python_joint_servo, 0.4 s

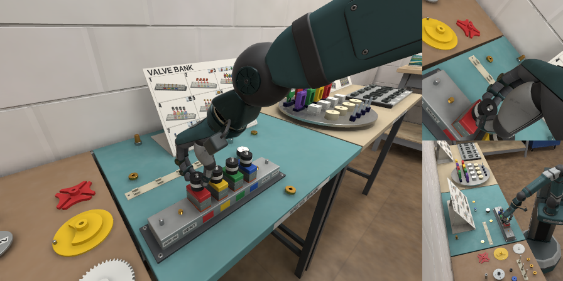R joints 52 0 118 25 0, 367 -372 107, 0 -1 -100, 62 -79 1, 22, tips 15 27 124, 24 63 125, 7 63 125. Torso joints 472. Base. Camera 399 -56 360, -17 -86 -47, -98 21 -2
arm.servo_j([0.913, -0.004, 2.056, 0.437, -0.007])
arm.gripper.move(0.022)
arm.move_thumb(0.015, 0.027, 0.124)
arm.move_index(0.024, 0.063, 0.125)
arm.move_middle(0.007, 0.063, 0.125)
torso.move(0.472)
base.move(0.000, 0.000, 0.000)

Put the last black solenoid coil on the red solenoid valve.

arm.servo_j([0.913, 0.001, 2.065, 0.423, -0.007])
arm.gripper.move(0.007)
arm.move_thumb(0.015, 0.037, 0.122)
arm.move_index(0.023, 0.059, 0.124)
arm.move_middle(0.006, 0.057, 0.123)
